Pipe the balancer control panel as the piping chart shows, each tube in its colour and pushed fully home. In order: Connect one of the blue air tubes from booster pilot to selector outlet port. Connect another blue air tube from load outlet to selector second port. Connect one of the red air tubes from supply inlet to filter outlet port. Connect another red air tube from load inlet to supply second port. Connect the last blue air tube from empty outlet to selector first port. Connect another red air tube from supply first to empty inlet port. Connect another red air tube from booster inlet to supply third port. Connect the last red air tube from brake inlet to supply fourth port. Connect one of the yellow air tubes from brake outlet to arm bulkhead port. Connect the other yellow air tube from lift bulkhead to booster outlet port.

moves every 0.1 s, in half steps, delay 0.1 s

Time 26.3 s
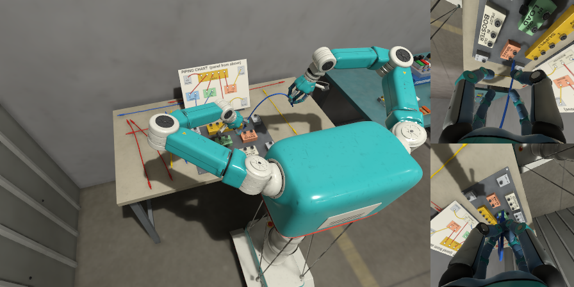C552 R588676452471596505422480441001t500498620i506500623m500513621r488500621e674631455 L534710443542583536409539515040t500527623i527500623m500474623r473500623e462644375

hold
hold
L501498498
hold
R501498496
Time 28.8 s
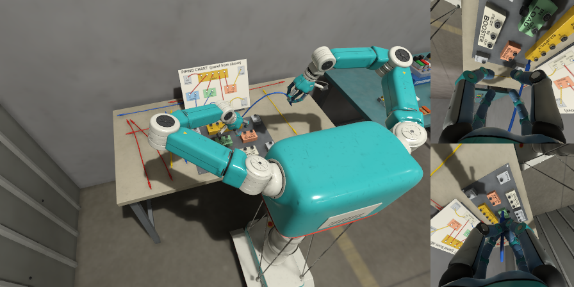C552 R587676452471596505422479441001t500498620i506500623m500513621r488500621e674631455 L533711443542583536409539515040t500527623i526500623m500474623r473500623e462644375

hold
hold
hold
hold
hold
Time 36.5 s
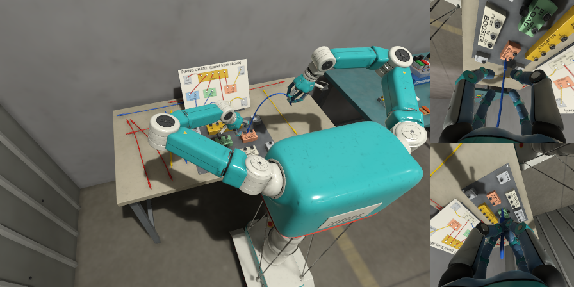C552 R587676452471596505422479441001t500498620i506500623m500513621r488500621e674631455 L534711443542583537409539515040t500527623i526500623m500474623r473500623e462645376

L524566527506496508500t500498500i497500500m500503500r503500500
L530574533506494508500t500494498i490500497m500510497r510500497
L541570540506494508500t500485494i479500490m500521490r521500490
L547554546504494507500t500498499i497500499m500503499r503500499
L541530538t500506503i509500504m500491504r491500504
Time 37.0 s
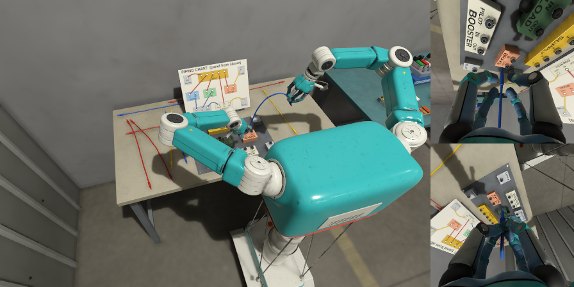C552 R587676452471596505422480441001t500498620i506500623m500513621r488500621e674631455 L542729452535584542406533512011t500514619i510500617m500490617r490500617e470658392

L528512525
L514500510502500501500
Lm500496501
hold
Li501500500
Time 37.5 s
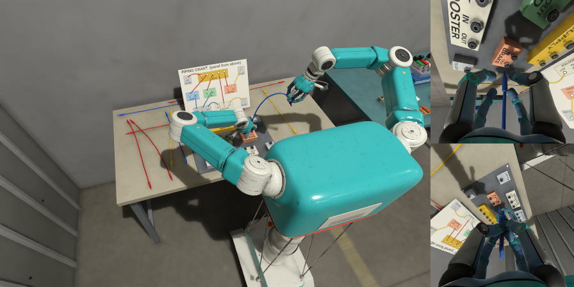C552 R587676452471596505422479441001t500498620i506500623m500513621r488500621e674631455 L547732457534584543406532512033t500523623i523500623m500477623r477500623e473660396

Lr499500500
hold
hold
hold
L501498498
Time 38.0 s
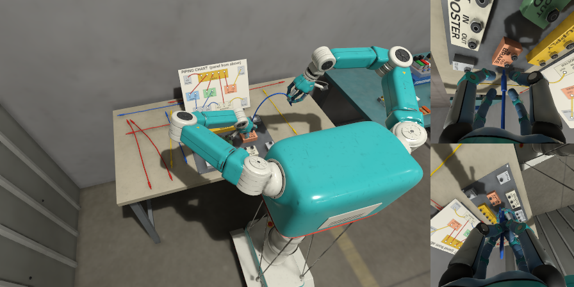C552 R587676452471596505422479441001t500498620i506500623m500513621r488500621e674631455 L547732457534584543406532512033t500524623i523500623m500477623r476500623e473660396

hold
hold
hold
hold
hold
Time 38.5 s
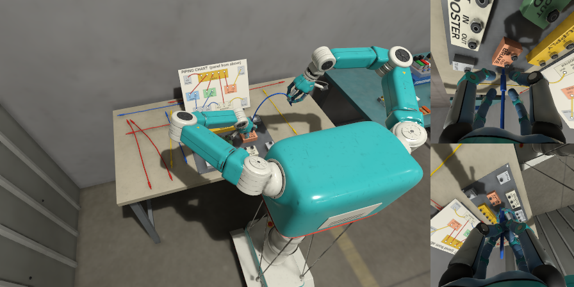C552 R587676452471596505422479441001t500498620i506500623m500513621r488500621e674631455 L547732457534584543406532512033t500524623i523500623m500477623r476500623e473660396

hold
hold
hold
hold
hold
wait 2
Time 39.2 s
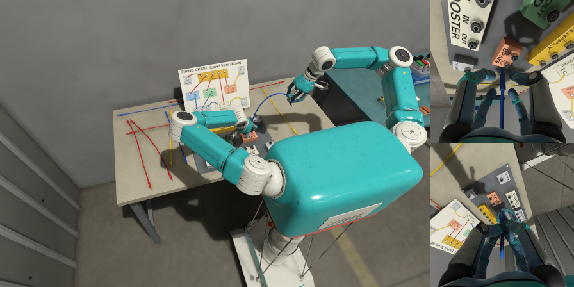C552 R587676452471596505422479441001t500498620i506500623m500513621r488500621e674631455 L547732457534584543406532512033t500524623i523500623m500477623r476500623e473660396

hold
hold
hold
hold
hold
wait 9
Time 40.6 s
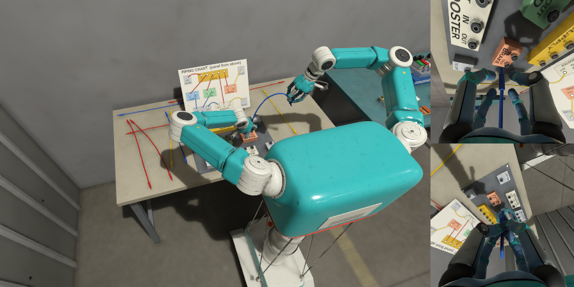C552 R587676452471596505422479441001t500498620i506500623m500513621r488500621e674631455 L547732457534584543406532512033t500524623i523500623m500477623r476500623e473660396

hold
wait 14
L502500501t500498500i499500500m500501500r501500500
L504502501t500495500i495500500m500505500r505500500
hold
Lt500495500i495500500m500505500r505500500
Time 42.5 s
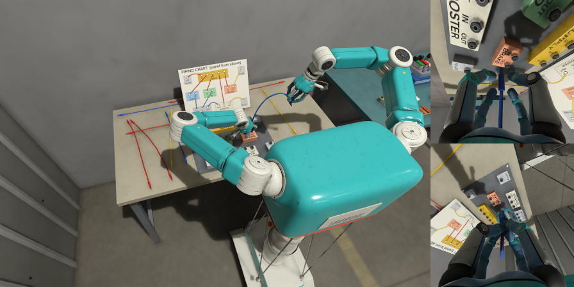C552 R587676452471596505422479441001t500498620i506500623m500513621r488500621e674631455 L547732458534584543406532512026t500520623i520500623m500480623r479500623e474661396

Lt500495500i495500500m500505500r505500500
Lt500495500i495500500m500505500r505500500
Lt500495500i495500500m500505500r505500500
Lt500495500i495500500m500505500r505500500
Lt500495500i495500500m500505500r505500500
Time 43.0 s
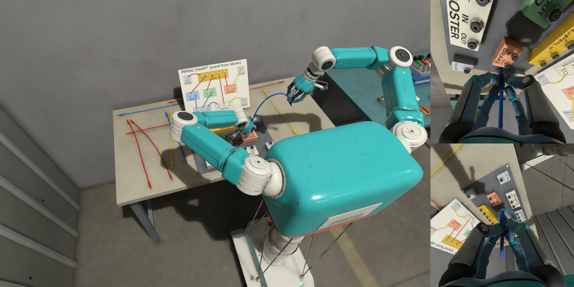C552 R587676452471596505422479441001t500498620i506500623m500513621r488500621e674631455 L547732458534584543406532512012t500512623i514500623m500486623r486500623e474661396

Lt500495500i495500500m500505500r506500500
Lt500500499i494500500m500501500r506500500
Lt500494496i491500495m500510495r509500495
Lt500483489i476500483m500526483r524500483
Lt500475481i466500468m500536468r535500468
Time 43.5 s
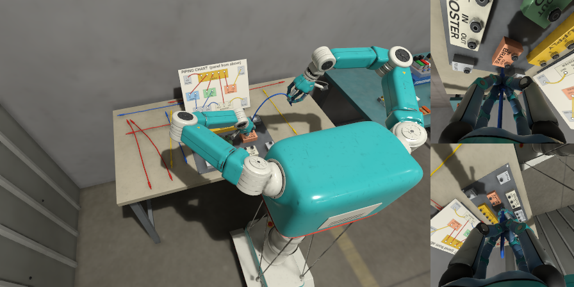C552 R587676452471596505422479441001t500498620i506500623m500513621r488500621e674631455 L547732458534584543406532512006t500509622i509500623m500489623r490500623e474661396

Lt500474480i465500466m500537465r536500465
Li466500468m500536466
Lt500476481r535500466
Lt500476482
hold
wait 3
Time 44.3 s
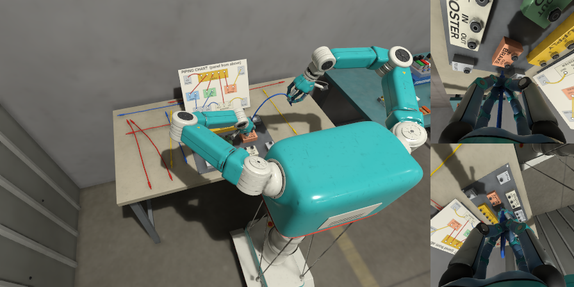C552 R587676452471596505422479441001t500498620i506500623m500513621r488500621e674631455 L547732458534584543406532512004t500507621i508500622m500490623r491500623e474661396

hold
hold
hold
hold
hold
hold
hold
Lt500477482i467499469m500537465r536499466
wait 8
R483520493500498506500 L485494486496500499500
R464544488501494511500e483524510 L466490472494498500500t500477483i467499469r536499465
R446566485502490515500e472538513 L449486459493496502500i467499469r536499465
R434578482503488518500 L441484450491496504500i467499469m499537464r536499465
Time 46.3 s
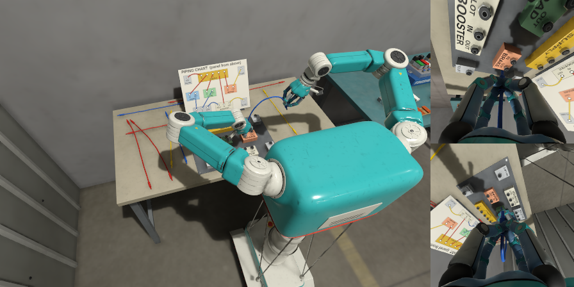C552 R578687450463593504427474437001t500498620i506500623m500513621r488500621e671636457 L539731451532586540405531509004t500507621i508500622m500490623r491500622e469658391

R433586479503488519500t500516488i470500475m500476483r525500483 L438482446491494504500i467499469m499537464r536499465e467464447
R433584479503488519500t500519485i467500471m500473479r528500479 L438482446491494504500i467499469m499537464r536499465
R431586479502488521500t500521483i465500466m500470476r530500475 L436484445489494503500i467499469m499537464r536499465
R431584481502488521500t500522482i464500464m500469474r531500473 L436484445488496505500i467499469m499537464r536499465
R433584481503488519500 L436486447488494505500i467498469m499537464r536499465
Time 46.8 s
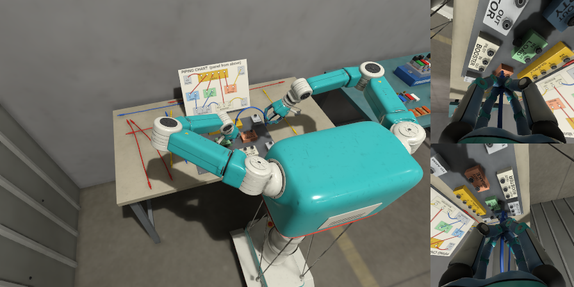C552 R561708445448585501439464429001t500499620i506500623m500513621r488500621e659655459 L523728438527590534404528502004t500507621i508500622m500490623r491500622e461649375

R432586483501488519500 L439492450487494503500i467498469m499537464r536499465
R430586483500488521500 L454512464484492504500t500478483i467498469m499537464r536499465
R430586485500488521500 L474536482484490506500i467498469m499537464r536498465
R432588490499488518500 L500554506486492504500i467498469m499537464r536498465
R440586492500490516500 L519560522489494501500i467498470m499537465r536498465
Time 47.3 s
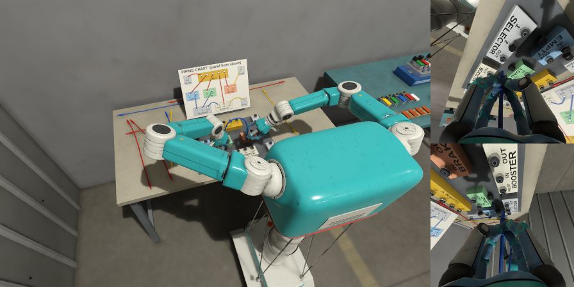C552 R540734441433574493457454423000t500499620i506500623m500513621r489500621e647677455 L514736432522595523403524491004t500507621i508500622m500490623r491500622e459650371

R460566493499494512500 L519548520i467498470m499537465r536498465e518530548
R482540497r531500473 L510530507i467498469m499537464r536498464e513518528
R496516499t500519484i466500468m500471477r529500477 L504512501t499478484i467498469m499537464r536498465
Rt500514489i472500477m500477484r523500484 Li467498469m499537464r536498465
L501498498499500502500i467498469m499537464r536498465
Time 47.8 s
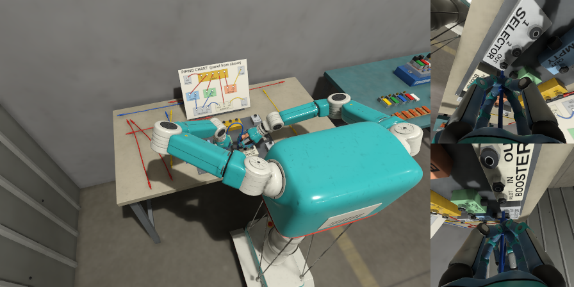C552 R536742440431571491460452422001t500499620i506500623m500513621r488500621e643685452 L516742434522595522404525489004t500507622i508500622m500490623r491500622e462654378

R501498498 Li467498470m499537464r536498465
Li467498470m499537464r536498465
R501498498502500499500 Li467498470m499537464r536498465
R502500499505500495500 L499500498504500501500t499478484i467498470m499537464r536498465
R504502499507500491500 L497504497t499478484i467498470m499537464r536498465
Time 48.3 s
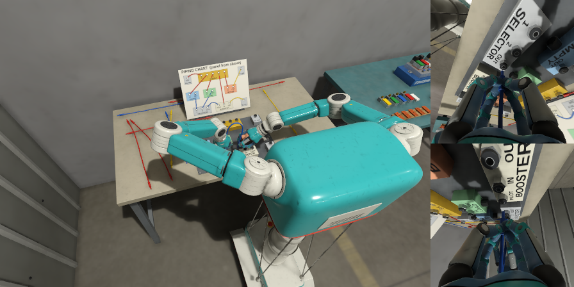C552 R537743440432573493459454421001t500499620i506500623m500513621r488500621e642684451 L516742434521595522403524489004t500507622i508500622m500490623r491500622e462654378

R504506501507500491500 L497506497504500501500t499478484i467498470m499537464r536498465
R502508501e494494498 L498504499t499478484i467498470m499537464r536498465
R502508499e496498499 L501504498t499478484i467498469m499537463r536498464
R502508499 L502504499t499478484i467498469m499537463r536498464
R501510498 L501506498t499478484i467498470m499537464r536498464
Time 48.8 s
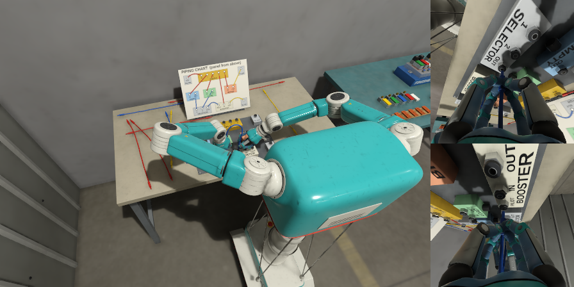C552 R537746441434575495458457420001t500499620i506500623m500513621r488500621e641684451 L516744434521595524403523490004t500508622i508500622m500490622r491500622e461656377

R500508500 L501506498t499478484i467498470m499537464r536498464
R501508498 L501508498t499478484i467498470m499537464r536498464
R501510498t500515489i471500476m500476484r524500483 L501508498499500502500t499478484i467498470m499537464r536498464
R501512498t500518486i468500471m500473480r527500479 L501510498t499478484i467498470m499537464r536498464
R502512501t500520483i465500467m500470476r530500475 L501512498t499478484i467498470m499537464r536498464
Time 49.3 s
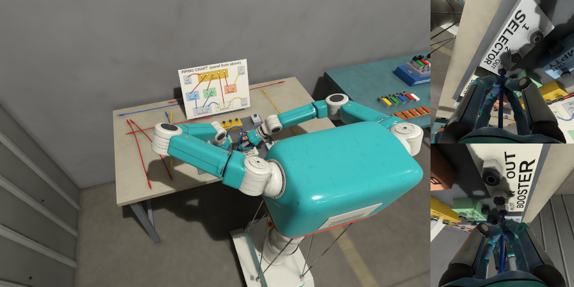C552 R537748441434575495458457420001t500499620i506500623m500513621r488500621e641685450 L516746434520595524403523490004t500508622i508500622m500490622r491500622e462657378

R502514501t500521482i464500464m500468474r532500473 L501514498t499478484i467498470m499537464r536498464
R501514498 L501514498t499478484i467498470m499537464r536498464
R502518499 L501518498t499478484i467498470m499537464r536498464
R502520501 L501522498t499478484i467498470m499537464r536498464
R500524500 L501524498t499478484i467498470m499537464r536498464
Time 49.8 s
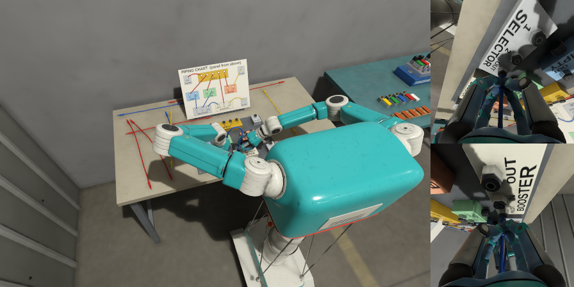C552 R537750441433574495458457420000t500499620i506500623m500513621r489500621e641687450 L516749434520595524403523490004t500508622i508500622m500490622r491500622e462659379

R501526498 L500522500t500475480i466500468m500536467r535500467
R500494500501500498500 L500500500
R502494501499500498500
hold
Rr531500473
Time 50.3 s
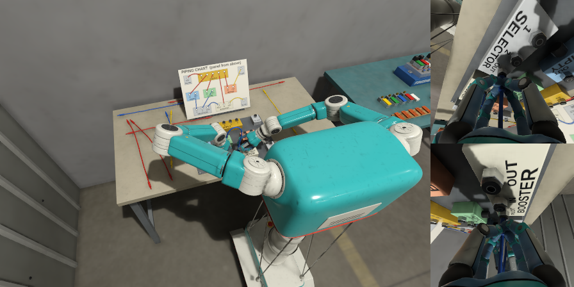C552 R537750441434575495458457420000t500499620i506500623m500513621r489500621e641687450 L516749434520595523403523490004t500507621i508500622m500490622r491500622e462659379

hold
L500500500
Rt500517486i467500471m500472479r527500479 L500498500
hold
hold
hold
L501498498
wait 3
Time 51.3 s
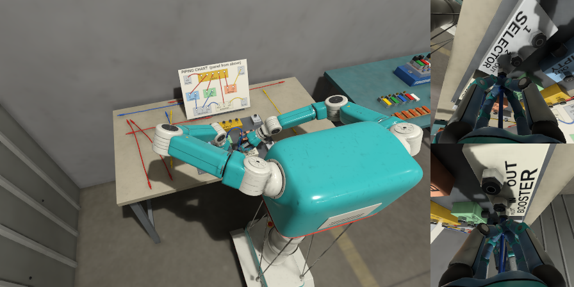C552 R537750441434575495458457420000t500499620i506500623m500513621r489500621e641687450 L516749434520595523403523490004t500507621i508500622m500490623r490500622e462658379

Ri468500471m500473479 Lt500481486i472500478m500530477r529500477
Rt500508493i478500482m500481487r519500487 Lt500493496i489500494m500512494r511500494
Rt500489501i501500496m500498498r500500498 Lt500501500i501500500m500499500r499500500
Rt500481503i518500500m500512502r486500502 Lt500502500i502500500m500498500r498500500
Rt500477504i519500501m500514503r484500503 Lt500503500i503500500m500497500r498500500
R499496498t500483503m500515503r484500503 Lt500504499i503500499m500497499r497500499
Ri509500501m500508501r492500501 Lt500514501i514500500m500488500r488500500
R501498498m500502500r498500500 Lt500515501i515500500m500487500r486500500
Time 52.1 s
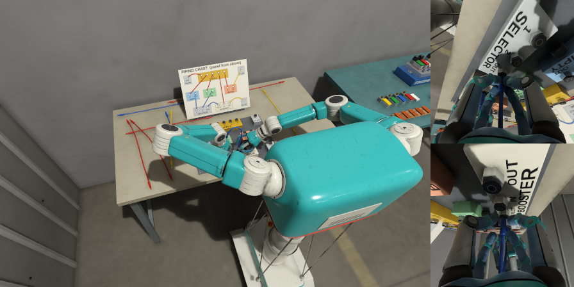C552 R537750441434575495458457420038t500475623i524500623m500527623r473500623e640687450 L516749434520595523403523490013t500513621i512500622m500486623r486500622e462658379

Li512500501
Rr501500500
Rm500499500r501500500
hold
hold
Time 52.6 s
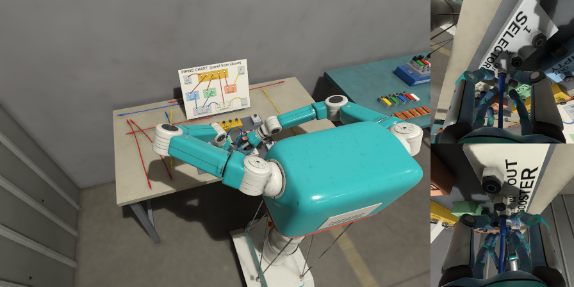C552 R537750441434575495458457420039t500474623i527500623m500527623r473500623e640687450 L516749434520595523403523490040t500526623i526500623m500473623r473500623e462658379

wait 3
R504494499 L501496498
R526478503501504498500 L494492490
R550458506500512494500 L490486483
R559438506500532485500 L487476480501502498500
R556428507501550482500 L487466480
R555436511500560479500 L488458482502502499500
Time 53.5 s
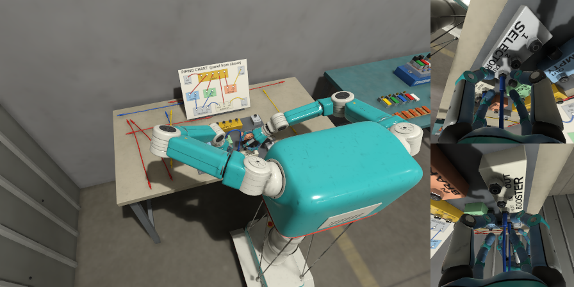C552 R547740443439579505442461428039t500474623i527500623m500527623r473500623e649681454 L513745431521595524403523490040t500526623i526500623m500473623r473500623e460655373

R562450517496562478500 L493454490502502499500
R568466523492562477500 L495452495502502499500
R575476527489562478500 L497452495503504497500
R577484528489560480500 L499450496503504497500
R577486530486560482500 L499450496503504497500
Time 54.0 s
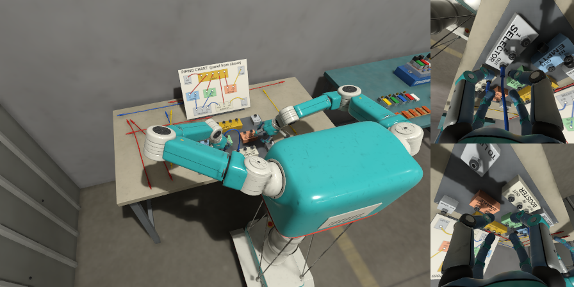C552 R566731449466590527407473475039t500474623i527500623m500527623r473500623e653676457 L512733429523594525404525493040t500526623i526500623m500473623r473500623e458648366

R579488530484560483500 L499452498
R581486531483560485500 L499452498502502499500
R580486533481560486500e538488506 L501452498505504497500
R580486533478562488500 L501452498
R580486533479562492500 L499450498503502497500
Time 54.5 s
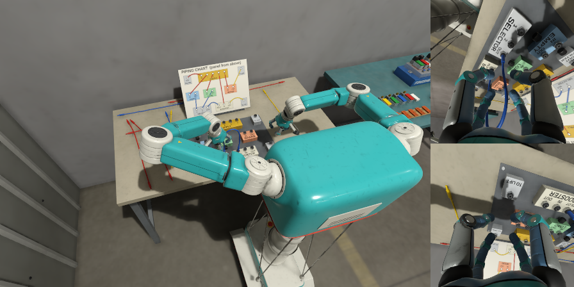C552 R588728458494597523406487532039t500474623i527500623m500527623r473500623e663674458 L511721429526593528404527497040t500526623i526500623m500473623r473500623e457643360

R580488533478560496500 L499450498503504497500
R582488533478560498500 L499452496503504497500
R582488533477562500500 L501452498503504497500
R582486533479560502500 L501452498503502497500e503478482
R582486533478560504500 L499450498502502499500
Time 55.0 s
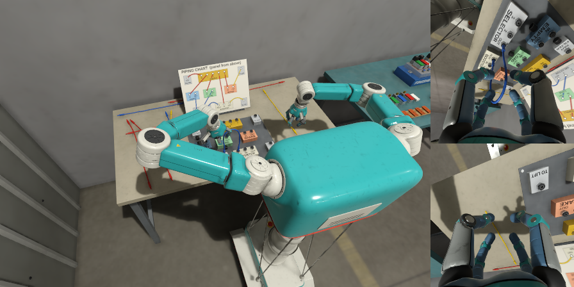C552 R610725467504600502439501579039t500474623i527500623m500527623r473500623e682674457 L511708428529591529405530501040t500526623i526500623m500473623r473500623e457638354

R583488531479560507500 L499450498502504499500
R585488532481562509500 L499452498503504497500
R582488533482562514500 L501452498503502497500
R584488534483562516500 L501452498503502497500
R585488532485560517500 L503450497505504497500
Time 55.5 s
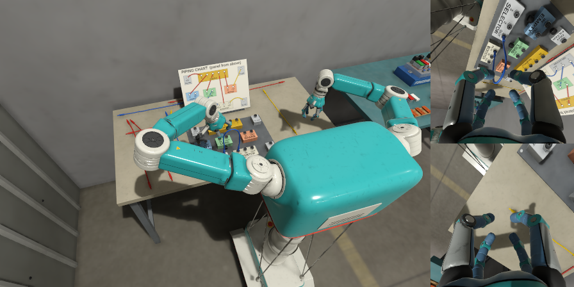C552 R632722475490598484491515599039t500474623i527500623m500527623r473500623e703674449 L511696428532590531405532504040t500526623i526500623m500473623r473500623e458634349

R585486530487560517500e574484456 L503452497503504497500
R585486530489560518500 L505452497503504497500
R585488532492560521500 L504452499
R585488530494562521500 L507452498503502497500
R585488530496562522500 L507452498503504497500
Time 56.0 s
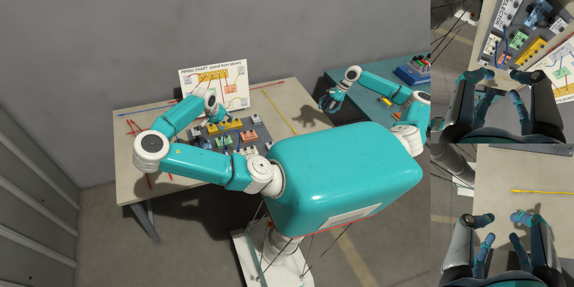C552 R654719484464593487541528587039t500474623i527500623m500527623r473500623e723670435 L512683428535588532406534508040t500526623i526500623m500473623r473500623e459632346

R584488527500562523500 L509452498503504497500
R584488527502560523500 L511452499503504497500
R584488527504560522500 L513454499503502497500
R583488529507562521500 L515454500502502499500
R583488529509562521500 L515454498502504499500
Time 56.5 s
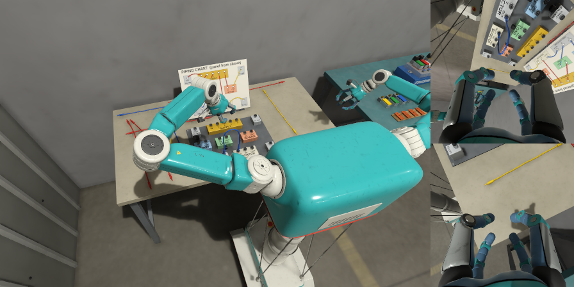C552 R676716492446583515575540552039t500474623i527500623m500527623r473500623e736663418 L515671427538586534408536512040t500526623i526500623m500473623r473500623e459630346

R580490526511560520500e525452447 L515454498503504497500
R563492520510548515500 L511464499503502497500
R542492514508532508500 L506474500
R521494508503516503500 L504486501
R508498502502506501500 Le502492499
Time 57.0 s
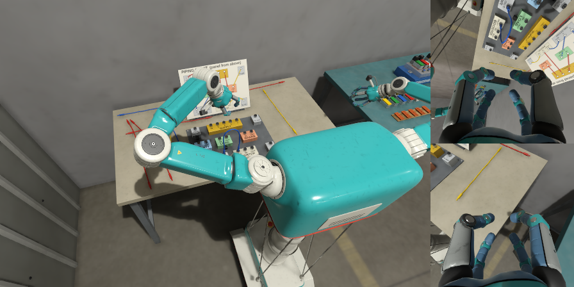C552 R693714499448573544585548521039t500474623i527500623m500527623r473500623e740654409 L517662427540585534408538514040t500526623i526500623m500473623r473500623e460628347

L501498498
R501498498500500500500
hold
hold
B500500504
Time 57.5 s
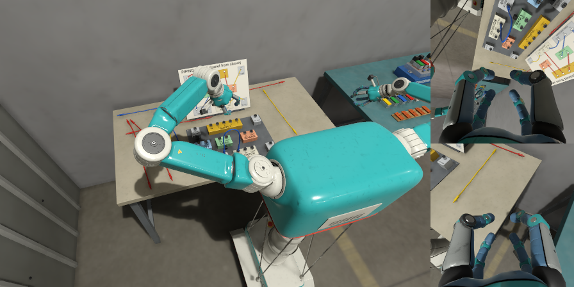C552 R693714499448573545585548520039t500474623i527500623m500527623r473500623e740654409 L518662427540585534408538514040t500526623i526500623m500473623r473500623e460627347

B501500511
B501500520
R499496498 B502501529
R499496498 B502501536
L498498499 B503502543
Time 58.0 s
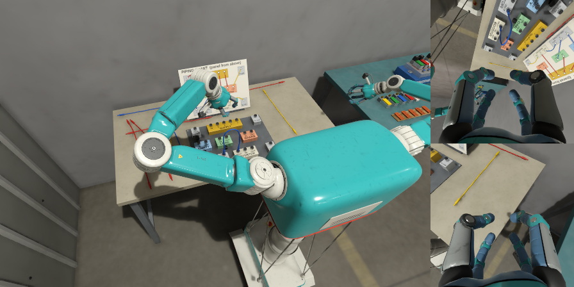C552 R684714505446573542584548525039t500474623i527500623m500527623r473500623e736654420 L514662422538585537408538509040t500526623i526500623m500473623r473500623e462627337

B504503550
R497498501 B504504557
B504505560
L501498498 B504507565
R500498500 B505509569
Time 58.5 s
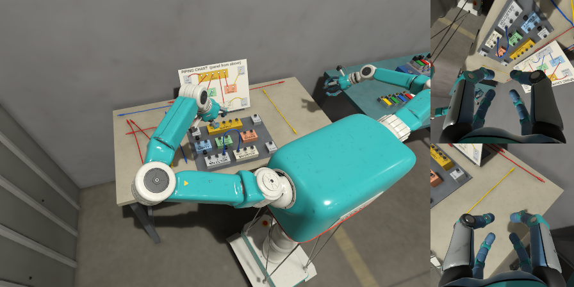C552 R652714522438573530577548542039t500474623i527500623m500527623r473500623e719655450 L502662406530585544408538490040t500526623i526500623m500473623r473500623e469627310

B505511571
L500498497 B506512574
B506514575
B507516577
R500498500 B509518577
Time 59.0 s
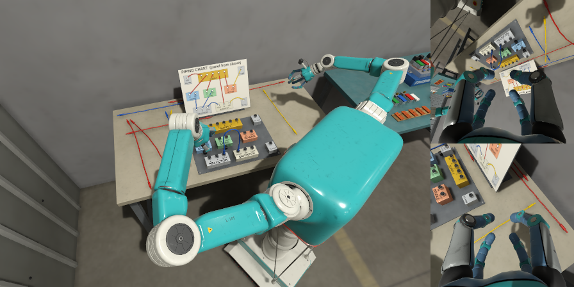C552 R603714533432573511562548562039t500474623i527500623m500527623r473500623e687655484 L492662378516585550415538464040t500526623i526500623m500473623r473500623e489628276

B509519576
B509520572
B509522570
B509525564
R499498498 B508527558
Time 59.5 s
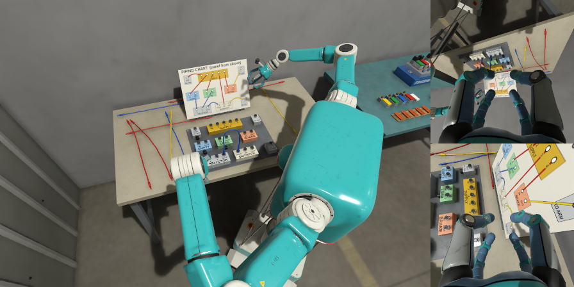C552 R540714528433573487537548580039t500474623i527500623m500527623r473500623e640655509 L490662345498585553432538437040t500526623i526500623m500473623r473500623e518628250

L497498499 B507529555
B506531549
B505533543
B504535538
R502496500 B503536533
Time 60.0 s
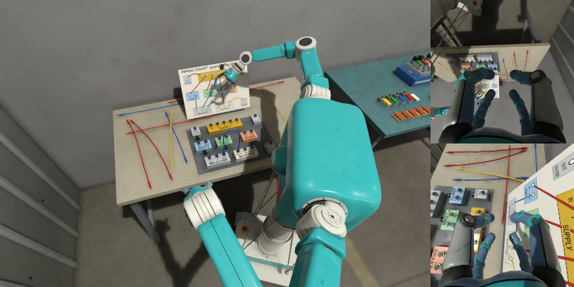C552 R501714513438573472518548586039t500474623i527500623m500527623r473500623e600655518 L493662324486585551448538423040t500526623i526500623m500473623r473500623e544628237

B503537526
B502539519
B500540511
R504498502 L502498502 B499541507
L506496502 B498541510
